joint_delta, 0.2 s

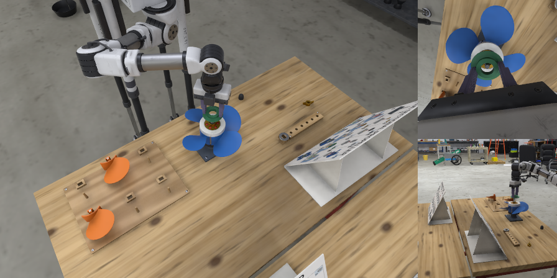R joints 68 104 -76 117 -71 95 -78, 651 -44 199, 0 1 -100, 77 64 1, 47. Torso joints 639. Base. Camera 1177 -411 952, -48 32 -82, 57 82 -1

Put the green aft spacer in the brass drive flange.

R502493490501489495496490 B500500500
